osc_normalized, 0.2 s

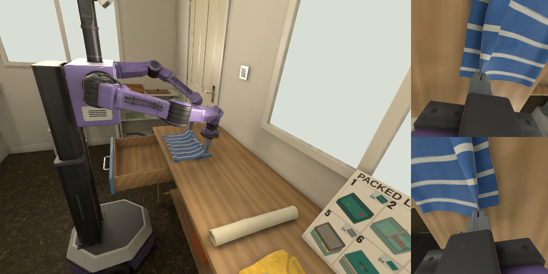R 565 -169 842, -16 0 -99, 99 0 -16, 3. L 573 137 842, -16 0 -99, -99 2 16, 3. Base. Camera 138 -1013 1357, 40 81 -43, 91 -40 9

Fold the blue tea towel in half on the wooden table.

[0.071, 0.000, -0.136, -0.002, 0.006, 0.000, 0.98, 0.070, -0.004, -0.135, 0.011, 0.003, 0.000, 1.00, 0.000, 0.000, 0.000]
